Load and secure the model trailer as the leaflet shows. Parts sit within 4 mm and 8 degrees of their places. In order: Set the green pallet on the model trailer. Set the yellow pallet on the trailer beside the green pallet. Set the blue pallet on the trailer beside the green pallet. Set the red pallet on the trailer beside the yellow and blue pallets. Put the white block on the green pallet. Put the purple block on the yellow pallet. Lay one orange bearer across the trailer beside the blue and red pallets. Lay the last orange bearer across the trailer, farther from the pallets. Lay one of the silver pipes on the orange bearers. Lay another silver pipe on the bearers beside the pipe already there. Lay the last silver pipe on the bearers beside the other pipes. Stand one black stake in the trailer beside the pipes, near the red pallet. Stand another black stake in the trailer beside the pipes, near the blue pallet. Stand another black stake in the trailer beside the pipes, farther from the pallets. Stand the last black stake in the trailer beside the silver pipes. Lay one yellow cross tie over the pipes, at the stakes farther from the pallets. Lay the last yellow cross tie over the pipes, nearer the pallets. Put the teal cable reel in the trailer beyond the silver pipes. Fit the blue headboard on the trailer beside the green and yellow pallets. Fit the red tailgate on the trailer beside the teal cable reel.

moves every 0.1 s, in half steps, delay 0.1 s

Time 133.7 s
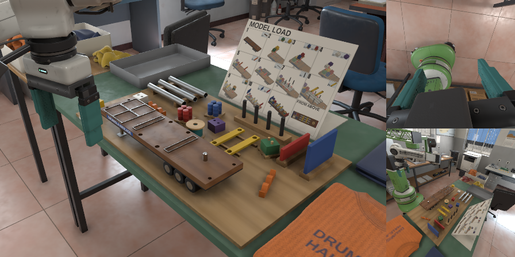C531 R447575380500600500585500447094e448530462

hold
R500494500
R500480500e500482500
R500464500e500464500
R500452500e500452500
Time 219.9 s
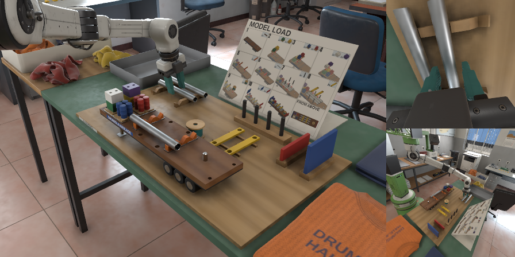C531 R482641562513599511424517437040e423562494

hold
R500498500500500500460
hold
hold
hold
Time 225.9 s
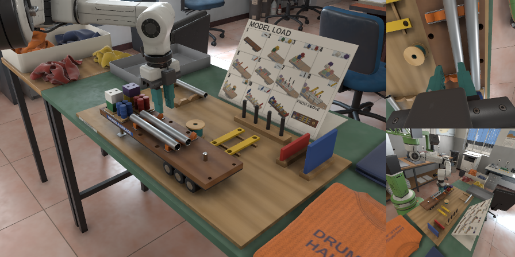C531 R478613478505600504423506436026e395548496

R516516605508500490500
R516518610509500488500
R518518611509500488500e493506497
R516516610511500489500
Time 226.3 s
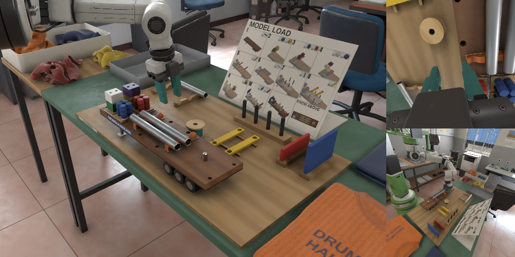C531 R481617500512599509424515437040e392550495

R516516610511500489500
R516516610509500488500
R517516608509500488500
R519516609511500489500e523510503
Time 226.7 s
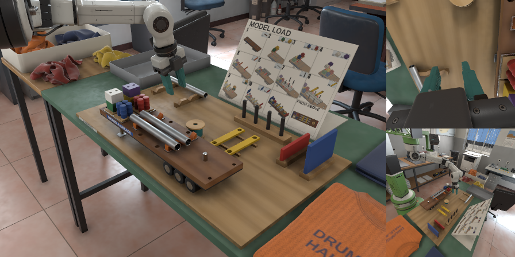C531 R484620524519597515426524438040e395553495

R519516609511500489500
R518516611509500488500
R517516608509500488500
R518516606511500489500
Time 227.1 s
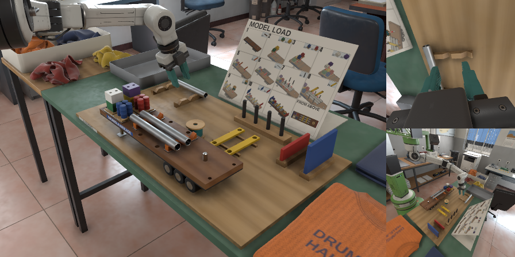C531 R488624548526594521428534440040e403557495

R517516597510500491500
R516516584508500490500
R512518561507500492500
R506524533
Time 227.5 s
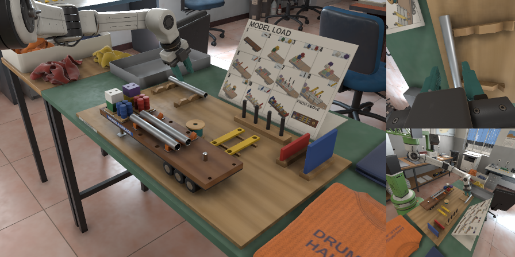C531 R491627567532591526430541442040e415561495

R504520512503500497500
R503510503
R502502501
hold
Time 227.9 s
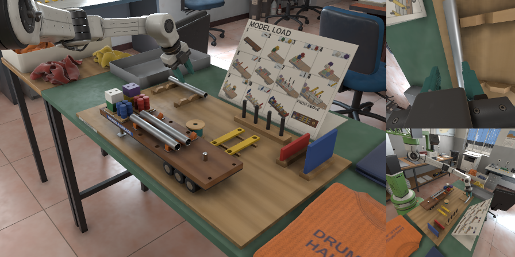C531 R492631570534590528431544443040e416562494

hold
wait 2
R501520498
R501538498e513512494
R501548498
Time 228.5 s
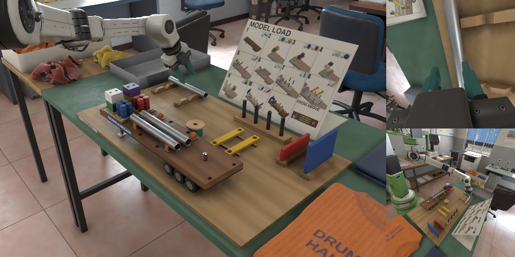C531 R492634570534590528431544443040e418564494

R499542502
R500528500
hold
R497498501
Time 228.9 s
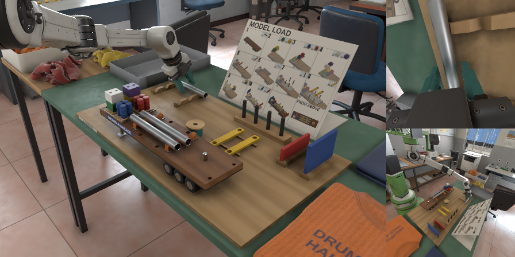C531 R492641570534590528431544443040e421567492

R497498501500498500460
hold
hold
hold
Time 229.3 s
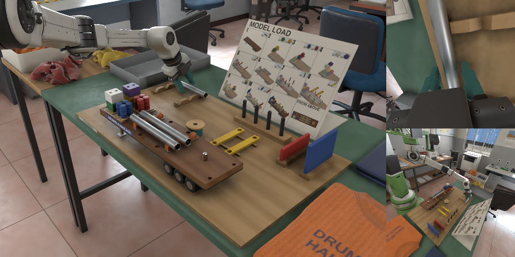C531 R492641570534590528431544442040e421567492

hold
hold
hold
hold
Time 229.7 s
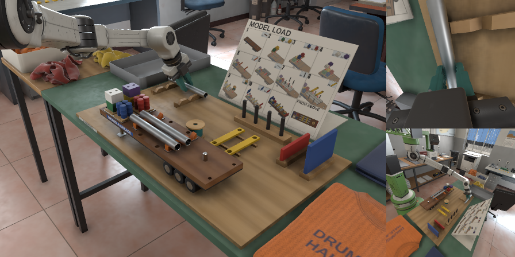C531 R492641570534590528431544442021e421567492

R501496498
R501482498
R500464496
R497452480499500504500
R497448454495502507500
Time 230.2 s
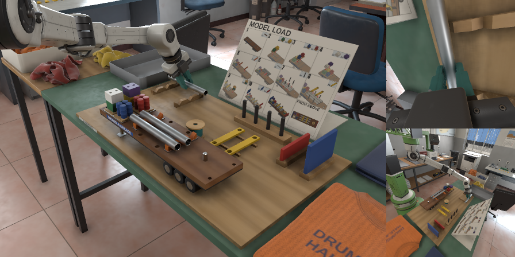C531 R492636569533590528431544442021e416564494

R493448426493502508500e440466510
R489454403490500509500e438462510
R489460392489500511500
R490464390488500513500
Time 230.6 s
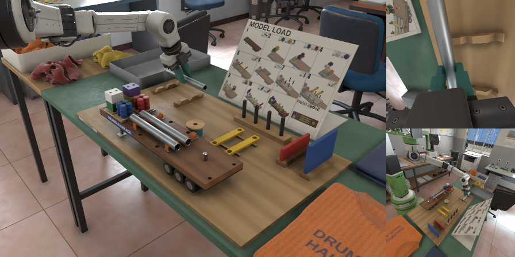C531 R490626552528593524429537440021e403556495

R490466390488500513500
R489468388489500511500e473472502
R488468390489500511500e480472503
R489468388489500511500e486472503
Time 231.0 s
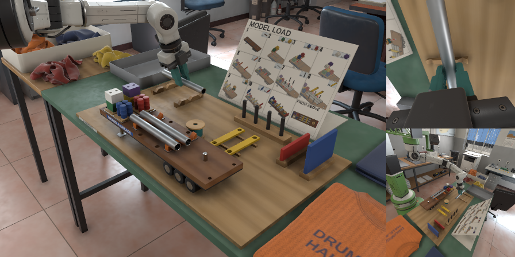C531 R488619529520596518426527438021e397551496

R491470389489502511500
R491470389489502511500
R491474389488500513500
R490480386490500513500e515484506
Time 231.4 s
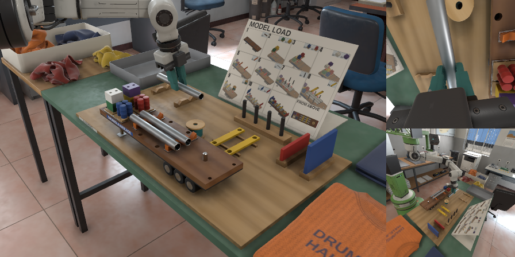C531 R486613506513599511424517437021e396547496

R490492384491500512500e519490506
R491502387489500511500e526502504
R491522404489500511500
R494540424492500510500
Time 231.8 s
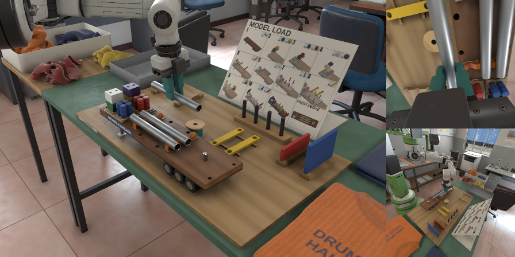C531 R484612483505600504423506436021e401547497

R496544455493500506500
R498540478496500505500
R499526493
R500512496
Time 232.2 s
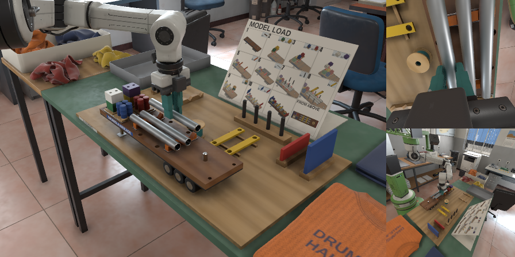C531 R483621474500600501423500436021e404553496

R500502500
hold
hold
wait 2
R500508500498500499500
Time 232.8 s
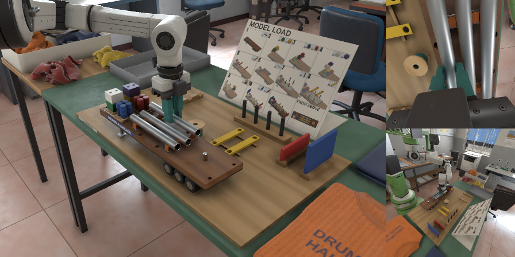C531 R483622474500600501423500436021e404553496

R501516498
R501518498
R500514500
R500508500
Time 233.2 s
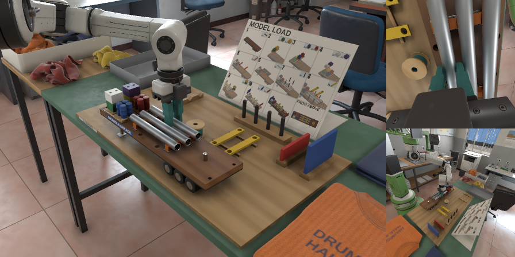C531 R483626474500600500423500436021e404555496

hold
hold
R500500500500500500510
R500500500500500500505
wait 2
